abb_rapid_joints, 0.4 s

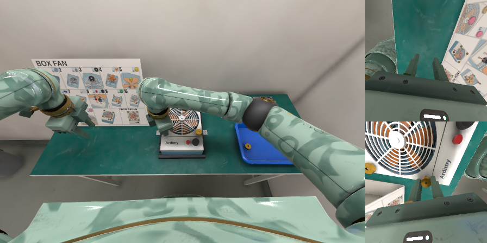R joints 70 0 -78 91 104 -125 -164, 401 67 103, 0 0 -100, -92 -40 0, 24. L joints 52 72 -51 123 112 -112 -11, 389 341 141, -1 0 -100, 100 -7 0, 36. Torso joints 293. Base. Camera 153 -1 564, 53 -1 -85, -2 -100 0
T_ROB_R: MoveAbsJ [69.5,0.4,-78.4,91.4,104.3,-125.3,-164.3], vmax, fine, tool0;
T_ROB_R: g_MoveTo 23.8;
T_ROB_L: MoveAbsJ [52.4,72.1,-51.5,123.4,112.3,-111.8,-10.8], vmax, fine, tool0;
T_ROB_L: g_MoveTo 35.7;
Set_torso [293.1];
Set_base [0.0,0.0,0.0];

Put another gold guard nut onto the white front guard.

T_ROB_R: MoveAbsJ [67.6,0.3,-78.6,90.2,101.3,-124.0,-166.3], vmax, fine, tool0;
T_ROB_R: g_MoveTo 0.0;
T_ROB_L: MoveAbsJ [52.4,72.1,-51.5,123.3,112.3,-111.7,-11.0], vmax, fine, tool0;
Set_base [0.0,-0.1,0.0];
